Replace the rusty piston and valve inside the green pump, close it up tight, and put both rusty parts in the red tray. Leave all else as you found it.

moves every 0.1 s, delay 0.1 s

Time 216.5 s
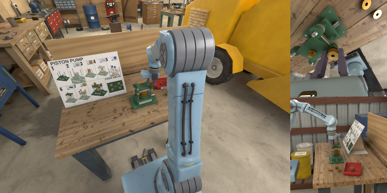C543 R514604389500600500600500496027e521522313

hold
hold
R500500500500494500500
R502499502500484500500
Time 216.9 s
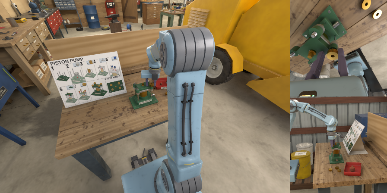C543 R514604389500600500600500496037e521522313

R503499505500471500500
R501500507500458500500
R497500507500450500500e509503507
R495500506500448500500
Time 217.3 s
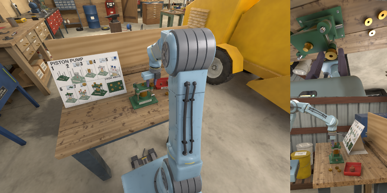C543 R515604391500600500589500546037e523522314

R495500506500447500500
R493500505500445499500
R492500503500445499500
R491500500500445500500
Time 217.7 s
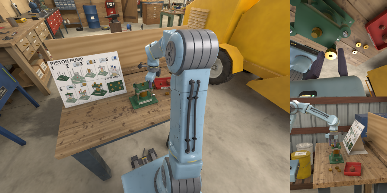C543 R512604393500600500527500596037e526523317

R491500499500444500500
R492500497500445499500e509501503
R493500496500445499500
R495500495499445500500
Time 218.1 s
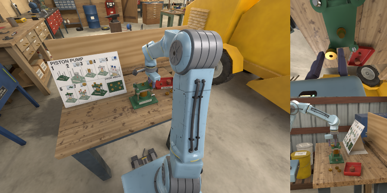C543 R509603392500600500447500585037e529524318

R494501493499444500500
R497501492500446500500
R498500492501447500500
R500500492500447499500
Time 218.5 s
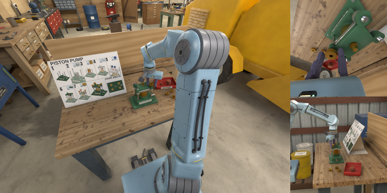C543 R507604390500600500402500519037e532523317

R501500492500446499500
R503499493500447500500e512499497
R504500493500447500500e513499497
R506500495500449499500e511500498
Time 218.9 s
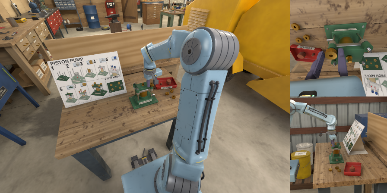C543 R508604386500600500418500442037e536523316

R506500495500449499500
R508500497500449500500
R508500498499449500500
R508500500499450500500
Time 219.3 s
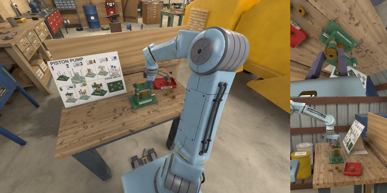C543 R510603385500600500473500404037e541522314

R507501501500449500500
R507500503500449500500e517505505
R507500504500448499500e519507508
R506500506500448500500
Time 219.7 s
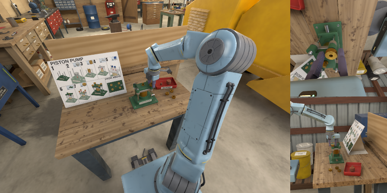C543 R514603385500600500556500417037e547524316

R504500507500447500500
R503500507500450500500
R500501505499460500500
R498500504499473500481
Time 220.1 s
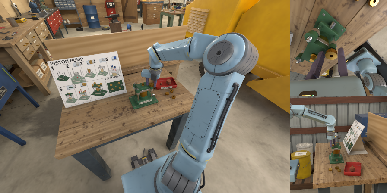C543 R515603388500600500598500478037e554527320

R498500503500486500500
hold
hold
hold
